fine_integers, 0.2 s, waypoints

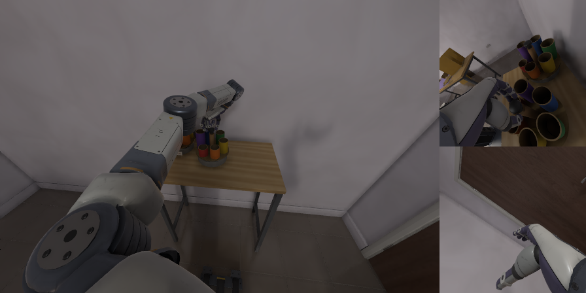R 536 -244 412, 88 47 11, 46 -88 5, 96, tips 15 -12 123, 21 106 124, 4 106 125, -13 107 122, -28 104 102. L 599 529 200, 0 1 -100, 77 -64 -1, 35, tips 15 -22 125, 24 -71 125, 7 -72 126, -9 -40 65, -21 -39 59. Head 41 37. Camera 116 57 587, 61 52 -60, 65 -76 0
53576,-24384,41224,-18411,-5054,-20710,9600,1493,-1203,12307,2112,10565,12424,394,10633,12532,-1255,10668,12163,-2815,10436,10223,59886,52897,19975,-28349,-13346,-42,3511,1508,-2154,12457,2408,-7132,12521,652,-7198,12552,-948,-4045,6536,-2120,-3918,5937,7085,6445

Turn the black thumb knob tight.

53602,-24388,41211,-18416,-5045,-20714,9600,1492,-1200,12307,2112,10562,12425,393,10631,12533,-1256,10666,12164,-2815,10434,10224,59915,52872,19960,-28384,-13269,-36,3258,1500,-2448,12457,2407,-6885,12519,651,-6901,12551,-961,-4026,6510,-2088,-3909,5940,7081,6446
